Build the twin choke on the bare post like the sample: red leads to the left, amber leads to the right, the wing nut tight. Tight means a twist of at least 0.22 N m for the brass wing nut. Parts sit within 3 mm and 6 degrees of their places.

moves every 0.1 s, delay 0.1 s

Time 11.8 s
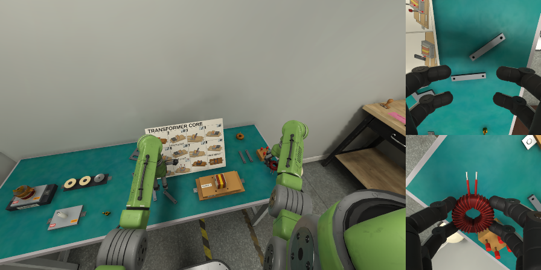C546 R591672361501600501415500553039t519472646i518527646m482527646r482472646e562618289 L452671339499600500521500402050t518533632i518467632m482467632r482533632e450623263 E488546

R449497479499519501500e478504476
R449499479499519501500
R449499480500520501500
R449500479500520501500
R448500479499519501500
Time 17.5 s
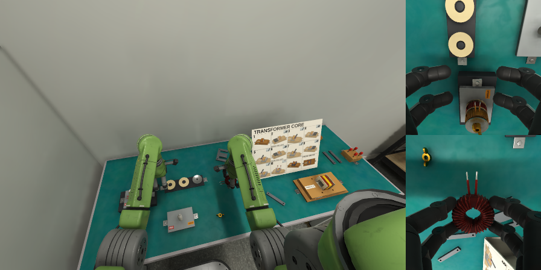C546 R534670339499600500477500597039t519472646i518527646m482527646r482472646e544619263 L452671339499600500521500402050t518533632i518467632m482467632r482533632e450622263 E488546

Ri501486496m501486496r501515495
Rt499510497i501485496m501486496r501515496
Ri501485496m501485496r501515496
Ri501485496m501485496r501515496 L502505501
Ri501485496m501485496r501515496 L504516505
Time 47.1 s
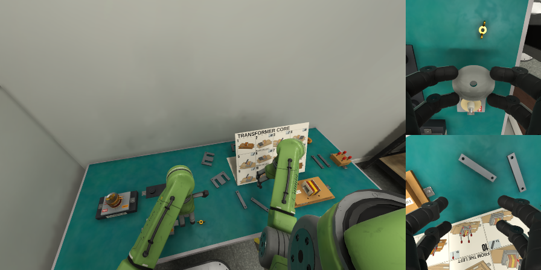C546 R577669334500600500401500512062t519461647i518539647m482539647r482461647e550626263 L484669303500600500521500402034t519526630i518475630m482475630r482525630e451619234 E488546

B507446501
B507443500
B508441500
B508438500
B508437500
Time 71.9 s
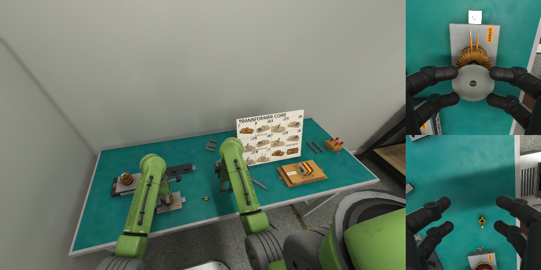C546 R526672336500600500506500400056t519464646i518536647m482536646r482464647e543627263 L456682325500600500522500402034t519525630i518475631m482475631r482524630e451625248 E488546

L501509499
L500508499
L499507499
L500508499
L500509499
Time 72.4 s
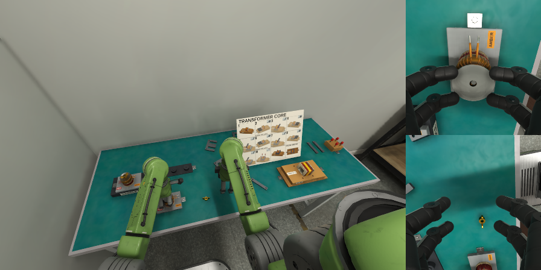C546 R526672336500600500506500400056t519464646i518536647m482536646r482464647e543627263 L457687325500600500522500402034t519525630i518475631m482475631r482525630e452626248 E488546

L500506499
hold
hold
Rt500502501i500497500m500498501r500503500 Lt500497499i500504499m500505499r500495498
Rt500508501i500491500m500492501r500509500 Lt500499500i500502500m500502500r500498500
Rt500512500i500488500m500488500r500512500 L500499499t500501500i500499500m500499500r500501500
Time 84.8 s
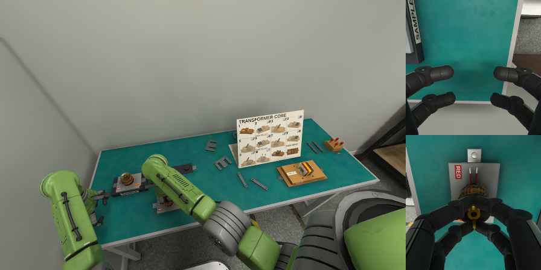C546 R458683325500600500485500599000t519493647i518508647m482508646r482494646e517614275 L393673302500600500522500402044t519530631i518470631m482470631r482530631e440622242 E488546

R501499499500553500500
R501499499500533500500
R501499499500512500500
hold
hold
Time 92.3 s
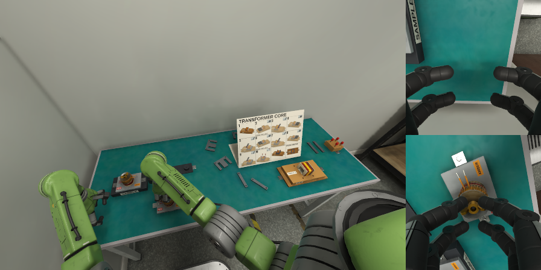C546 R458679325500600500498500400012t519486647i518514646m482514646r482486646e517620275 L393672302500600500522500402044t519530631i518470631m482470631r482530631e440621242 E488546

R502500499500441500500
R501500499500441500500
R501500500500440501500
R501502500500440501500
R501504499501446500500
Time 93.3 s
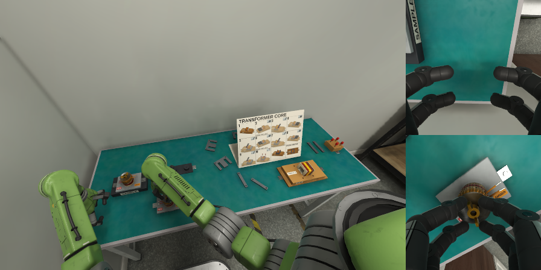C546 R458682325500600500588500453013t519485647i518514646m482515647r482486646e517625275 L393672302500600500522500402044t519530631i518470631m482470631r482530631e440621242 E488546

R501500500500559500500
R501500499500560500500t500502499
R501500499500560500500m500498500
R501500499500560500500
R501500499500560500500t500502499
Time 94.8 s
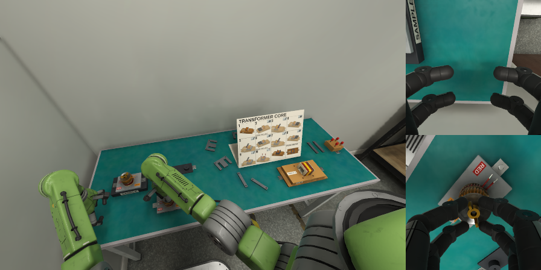C546 R458682325500600500424500565011t518486647i518514646m482514647r482486646e517612275 L393672302500600500522500402044t519530631i518470631m482470631r482530631e440621242 E488546

R502499499501560500500t501501499
R502499499501560500500
R501500499500560500500
R501499499500555501500
R501499499500535501500t500501500
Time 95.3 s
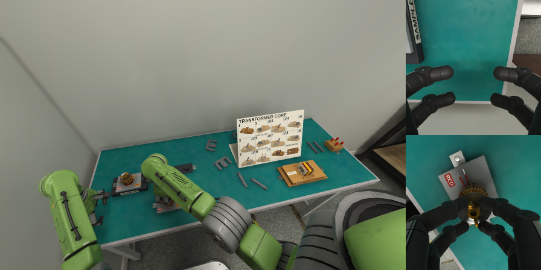C546 R458683325500600500525500597012t519486646i518514646m482514647r482486646e516607276 L393672302500600500522500402044t519530631i518470631m482470631r482530631e440621242 E488546

R502499499500513500500
hold
hold
R501493499500490500500t499501500e501505500 Le500499501
R501487500500477500500
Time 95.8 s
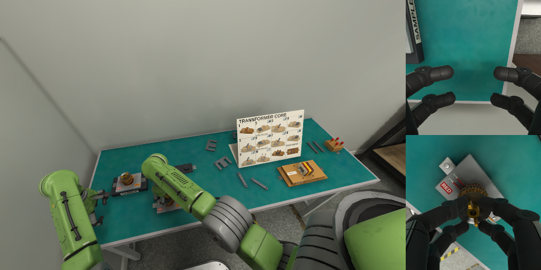C546 R458682325500600500543500590012t519486647i518514646m482514647r482486646e516606276 L393672302500600500522500402044t519530631i518470631m482470631r482530631e440621242 E488546

R501490500500461500500m500499499
R501496499500448500500t500499500m500501500
R501499499500441500500m500502501
R501499499500440500500
R501499499500440501500
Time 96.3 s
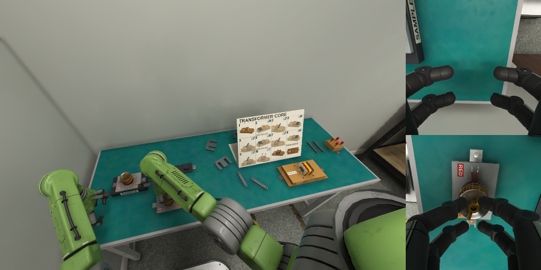C546 R458678325500600500459500591012t518486647i518514646m482513646r482486646e517608275 L393672302500600500522500402044t519530631i518470631m482470631r482530631e440620242 E488546

R501500499500440500500
R501500500500441500500
R501500499500440500500
R501499499500440500500
R501499499500440500500
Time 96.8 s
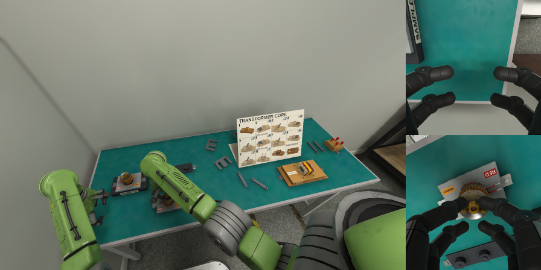C546 R458678325500600500401500514012t518486647i518514646m482514647r482486646e517613275 L393672302500600500522500402044t519530631i518470631m482470631r482530631e440620242 E488546

R501499500500440500500
R501500499500440500500
R501499499500440501500
R501499499500440501500
R502499499500440500500
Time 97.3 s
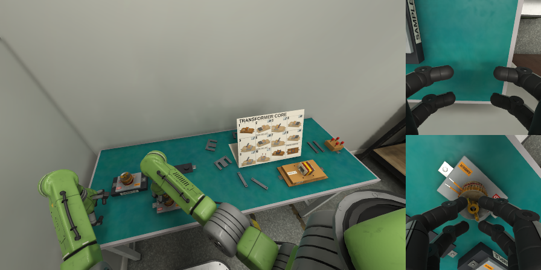C546 R458678325500600500454500411012t518486647i518514646m482514647r482486646e517617275 L393672302500600500522500402044t519530631i518470631m482470631r482530631e440620242 E488546

R501499500501441500500
R501499500501441500500
R501500499500440500500
R501503499500440500500
R501505499500446500500
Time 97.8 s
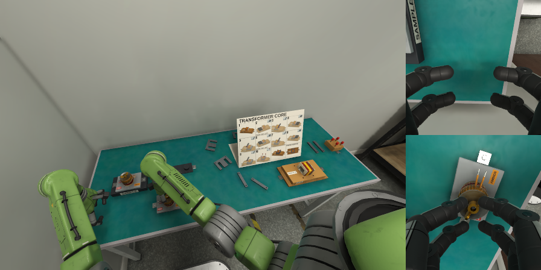C546 R458679325500600500560500420012t518486647i518514646m482514647r482486646e517621275 L393672302500600500522500402044t519530631i518470631m482470631r482530631e440620242 E488546

R501507499500475500500
R501508499500509501500
R502505499500536501500
R502501499500552500500
R501500499500559500500
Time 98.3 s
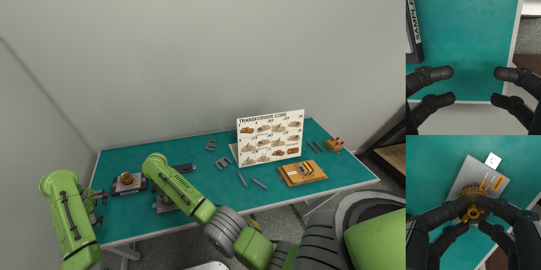C546 R458682325500600500560500420012t518486647i518514646m482514647r482486646e517623275 L393672302500600500522500402044t519530631i518470631m482470631r482530631e440620242 E488546

R501500499500560500500
R502500499500560500500r500500501
R501500499500560500500i500501501
R501500500500560500500
R501500499500560500500
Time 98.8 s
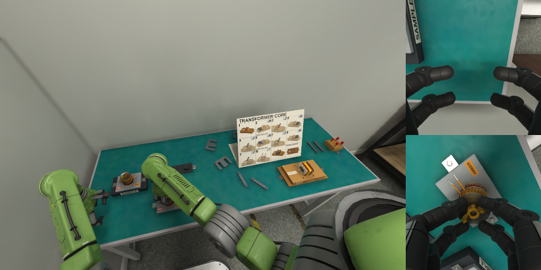C546 R458682325500600501454500411012t518486647i518514647m482514647r482486647e517619275 L393672302500600500522500402044t519530631i518470631m482470631r482530631e440620242 E488546

R501500499499560500500
R501500499499560500500
R501500500500560500500
R501500499500560500500r500499500
R501499499500560500500
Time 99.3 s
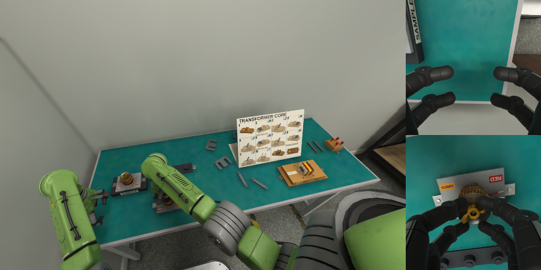C546 R458682325500600500400500503012t518486647i518514647m482514647r482486647e517614275 L393672302500600500522500402044t519530631i518470631m482470631r482530631e440620242 E488546

R502499499500560500500i500501500
R501499499500560500500
R501500499500560500500
R501500500500560500500r500499500
R501499500500560500500
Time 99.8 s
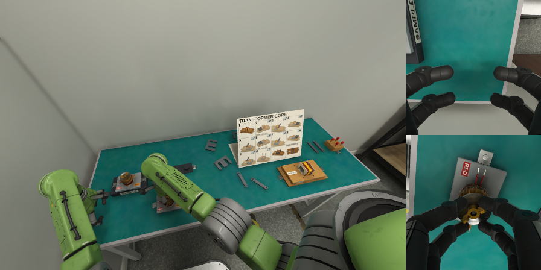C546 R458682325500600500460500592012t518486647i518514647m482514647r482486647e516609275 L393672302500600500522500402044t519530631i518470631m482470631r482530631e440620242 E488546

R501499499500560500500
R501499499501556500500
R501499499501535500500
hold
hold
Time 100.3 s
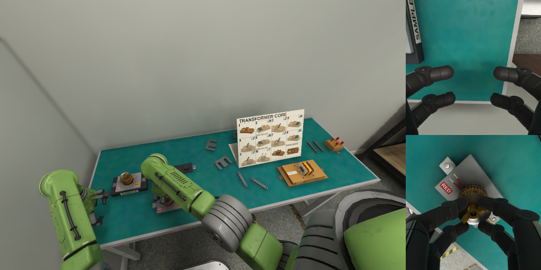C546 R458682325500600500544500590012t518486647i518514647m482514647r482486647e516605276 L393672302500600500522500402044t519530631i518470631m482470631r482530631e440620242 E488546

hold
R501493500500489500500e501505500 Le500499501
R501487500500476500500
R502490499500460500500
R502496499500447500500
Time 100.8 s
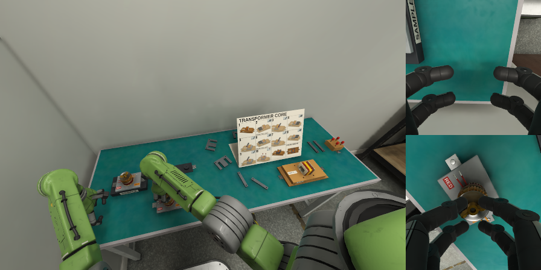C546 R458678325500600501521499598012t518486647i518514647m482514647r482486647e516605275 L393671302500600500522500402044t519530631i518470631m482470631r482530631e440619242 E488546

R501499499499441500500
R501499500500440500500
R501499500500441501500
R501500499500440500500
R501499499500440500500
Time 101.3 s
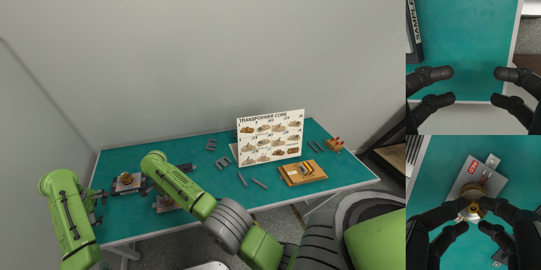C546 R458678325500600500423500563012t518486647i518514647m482514647r482486647e517609275 L393671302500600500522500402044t519530631i518470631m482470631r482530631e440619242 E488546

R501500499500440500500
R501500499500440500500
R501499499500440500500
R501499499500441501500
R501499499500441501500
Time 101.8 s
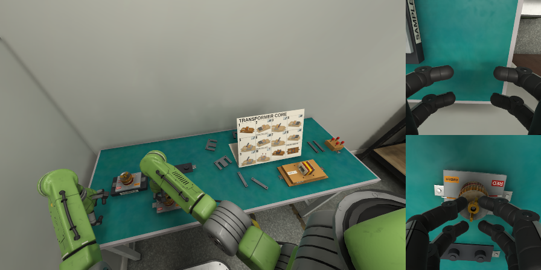C546 R458678325500600500410500457012t518486647i518514647m482514647r482486647e517613275 L393671302500600500522500402044t519530631i518470631m482470631r482530631e440619242 E488546

R502500499500440500500
R502500500501440500500
R501499499501440500500
R501499499500440500500
R501499499500440500500
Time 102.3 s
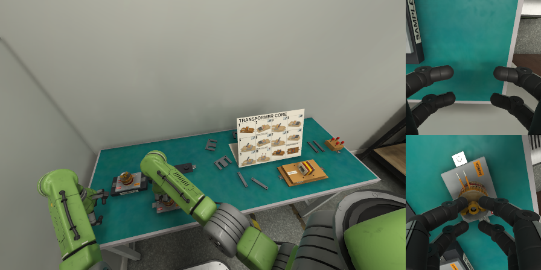C546 R458678325500600500499500400012t518486647i518514647m482514647r482486647e517617275 L393671302500600500522500402044t519530631i518470631m482470631r482530631e440619242 E488546

R501499500500441501500
R501500499500440501500
R501500499500440500500
R501502499501440500500
R501504499501446501500
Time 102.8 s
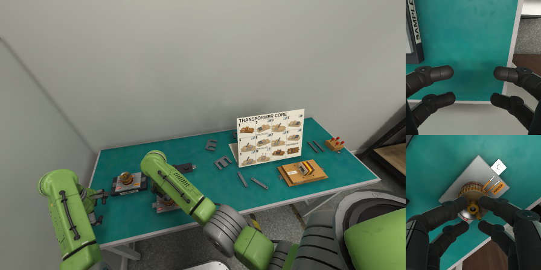C546 R458678325500600500590500456012t518486647i518514647m482514647r482486647e517621275 L393671302500600500522500402044t519530631i518470631m482470631r482530631e440619242 E488546

R501507499500477500500
R501508499500511500500
R501505499500538500500
R502502499500553500500
R502500500500559500500
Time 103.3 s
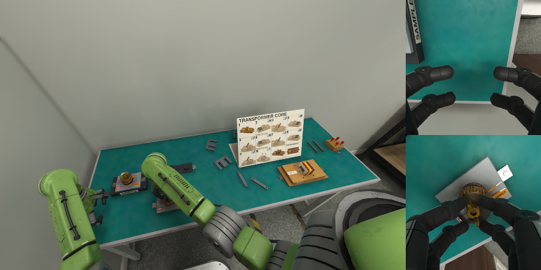C546 R458681325500600500588500453013t518485647i518514647m482515647r482486647e517623275 L393671302500600500522500402044t519530631i518470631m482470631r482530631e440619242 E488546

R501500500500560500500
R501500499500560500500t501502500m500498499
R501500499500560500500
R501500499500560500500
R501500499500560500500t500502499m500498499
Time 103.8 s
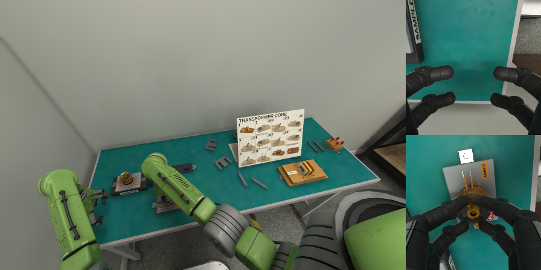C546 R458682325500600500496500400013t519485647i518514647m482515647r482486647e517619275 L393671302500600500522500402044t519530631i518470631m482470631r482530631e440619242 E488546

R501500499500560500500
R501499499500560500500
R502499500500560500500m500498500
R501499500500559500500
R501499499500560500500
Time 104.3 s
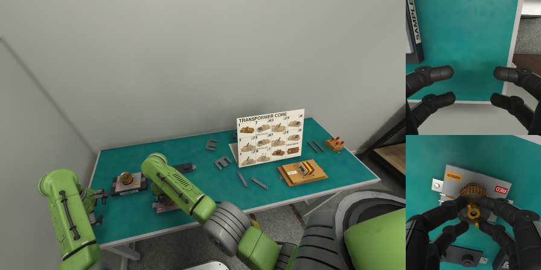C546 R458682325500600500408500460013t519486647i518514647m482515647r482486647e517614275 L393671302500600500522500402044t519530631i518470631m482470631r482530631e440619242 E488546

R501500499500560500500t499502499m500497499
R501500499500560500500m500497499
R501499499500560501500
R501499500500560501500
R502500500500560500500
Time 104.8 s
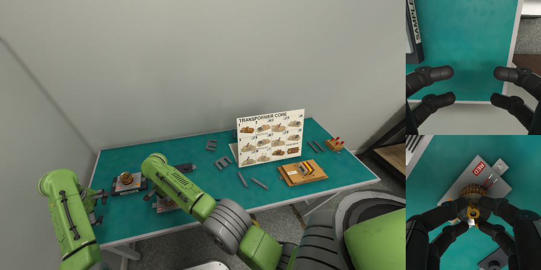C546 R458682325500600500417500556013t518486646i518514647m482514647r482486647e517610275 L393671302500600500522500402044t519530631i518470631m482470631r482530631e440619242 E488546

R501499499500560500500t500502500
R501499499500559500500
R501500499500560500500
R501499499500556500500
R501499499500535500500
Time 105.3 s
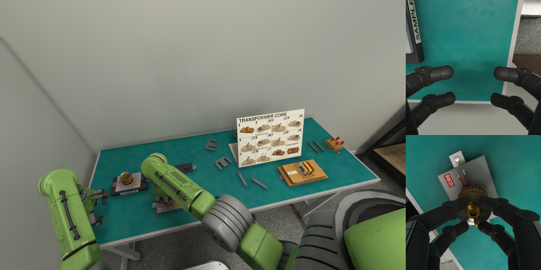C546 R458682325500600500525500597012t518486647i518514647m482514647r482486647e516605276 L393671302500600500522500402044t519530631i518470631m482470631r482530631e440619242 E488546

hold
R501500500500502501500
Rt501502499
hold
R501498499500498500500
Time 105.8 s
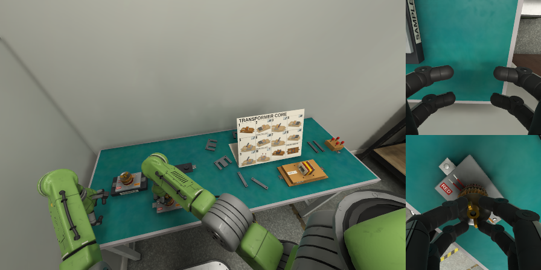C546 R458682325500600500544500590012t518486647i518514647m482513646r482486647e516604276 L393671302500600500522500402044t519530631i518470631m482470631r482530631e440619242 E488546

R501492499500490500500e501504499 Le500499501
R501486500500480500500m500499500
R502490499500465500500t500499500m500501500
R501496499500453500500
R501500499501448500500
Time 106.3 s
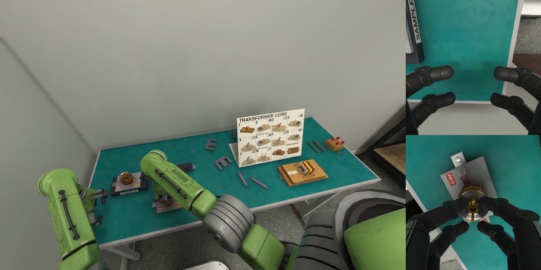C546 R458678325500600500506500600011t519487646i518514647m482513646r482486647e517604275 L393671302500600500522500402044t519530631i518470631m482470631r482530631e440619242 E488546

R501500499501446500500
R502500499500446500500
R501499500500446500500
R501499500500446500500
R501499499500447500500
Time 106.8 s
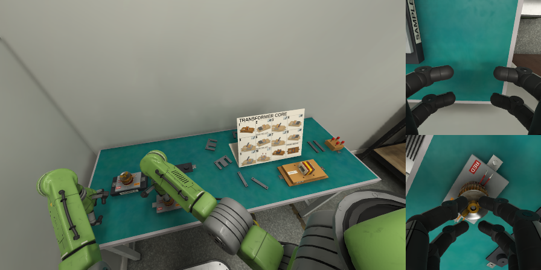C546 R458678325500600500419500558012t519486646i518514647m482514646r482486647e517608275 L393671302500600500522500402044t519530631i518470631m482470631r482530631e440619242 E488546

R501499499500447500500
R501500499500446500500
R501499499500446500500
R501499499500447500500
R501499499500446500500
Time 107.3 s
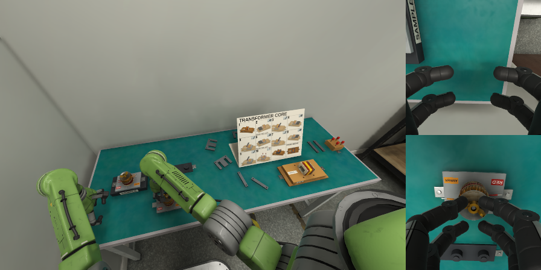C546 R458678325500600500407500463012t519486646i518514647m482514646r482486647e517612275 L393671302500600500522500402044t519530631i518470631m482470631r482530631e440619242 E488546

R501500500500446501500
R501503499500446501500
R502505499500450500500
R501507499501469500500
R501508500501489500500
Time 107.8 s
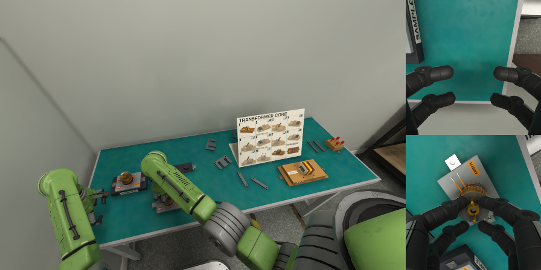C546 R458679325500600500476500403012t519486646i518514647m482514646r482486647e517616275 L393671302500600500522500402044t519530631i518470631m482470631r482530631e440619242 E488546

hold
R501501499
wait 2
Rt499502500i500497500m500498500r500503500
Rt499504500i500495500m500496500r500505500
Ri500495500r500505500
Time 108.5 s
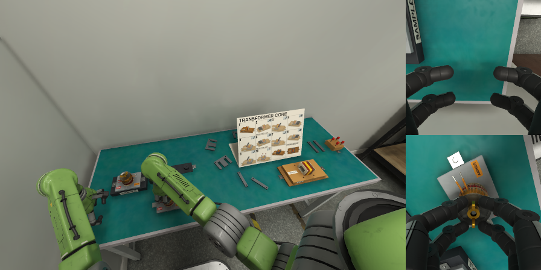C546 R458681325500600500480500402012t519486646i518514647m482514646r482486647e517617275 L393671302500600500522500402044t519530631i518470631m482470631r482530631e440619242 E488546

Rt500504500i500494500m500496500r500505500
Rt500504501i500494500m500496501r500505500
Rt500504500i500499499m500496500r500503499
Rt500501500i500497499m500499500r500502499
Rt500509495i500483492m500486493r500516493
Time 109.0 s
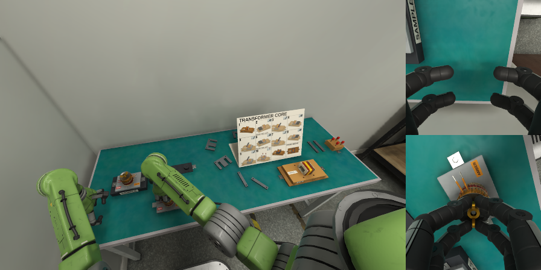C546 R458681325500600500480500402001t518492647i518509648m482509647r482491647e517617275 L393671302500600500522500402044t519530631i518470631m482470631r482530631e440619242 E488546

Rt500518489i500470483m500473484r500528484
Rt500524485i500463475m500465476r500536476
R501499499500504500500m500466477
R501498499500525500500
R501498499500547500500i500465476r500534477
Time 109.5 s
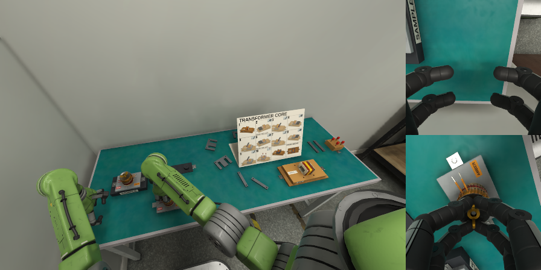C546 R458681325500600500473500404000t518494646i518507646m482507646r482494646e517617275 L393671302500600500522500402044t519530631i518470631m482470631r482530631e440619242 E488546

R501499499500557500500
R501499499500559500500
R501499499500560500500
R501499500500560500500
R501498500500560500500
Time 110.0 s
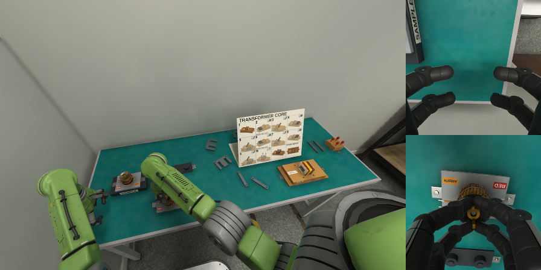C546 R458682325500600500403500477000t518494646i518507646m482507646r482494646e517613275 L393671302500600500522500402044t519530631i518470631m482470631r482530631e440619242 E488546

R501498500500560500500
R501499500500560500500
R501499500500558500500e501501500 Le500499501
R501498500500550500500
R501498500500542500500
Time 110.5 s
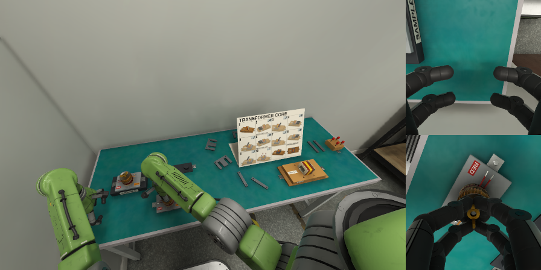C546 R458681325500600500435500576000t518493646i518507646m482507646r482494646e516609276 L393670303500600500522500402044t519530631i518470631m482470631r482530631e440618242 E488546

R501499500500539500500
R501498500501538500500
R501498499501537500500i500467477
R501498499500537500500
R501498500500538501500
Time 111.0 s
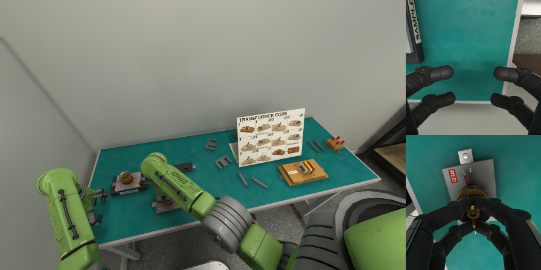C546 R458681325500600500500500600000t518493646i518506646m482508646r482494646e516607276 L393670302500600500522500402044t519530631i518470631m482470631r482530631e440618242 E488546

R502498500500536500500i500467478r500532478
R502498499500526500500
R501498500500515500500i500469480r500531479
hold
hold
